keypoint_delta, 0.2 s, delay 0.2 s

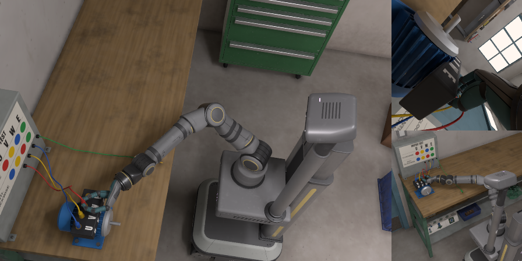R -245 1118 435, -98 -3 -17, 17 -3 -98, 8, tips 11 28 104, 20 48 105, 5 49 105. Base. Camera 1285, 7 84 54, 100 -9 0

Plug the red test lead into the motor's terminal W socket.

R500507500501501493498501508t502516495i498492497m499493497 B500500500
